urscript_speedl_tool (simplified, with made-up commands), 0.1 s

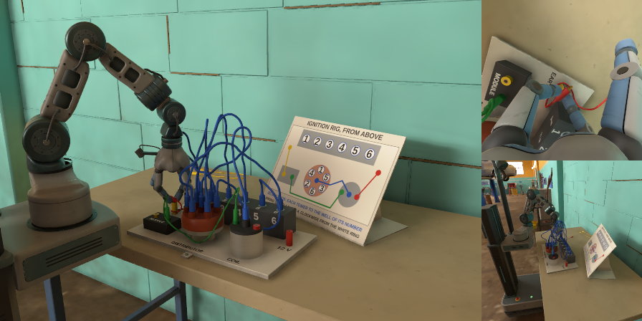R -212 477 1319, -4 100 5, 76 0 64, 7, tips 0 -13 157, 117 0 144, 0 13 157, -115 0 146. Base. Camera 529, -1 27 96, 100 2 0

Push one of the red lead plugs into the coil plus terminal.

speedl(in_tool([0.039, -0.002, 0.004, 0.00, 0.00, 0.00]), a=5)
rq_move(255)
set_thumb([0.000, 0.000, 0.000])
set_index([-0.021, 0.000, 0.016])
set_middle([0.000, 0.000, 0.000])
set_ring([0.025, 0.000, 0.018])
set_base([0.000, 0.000, 0.00])
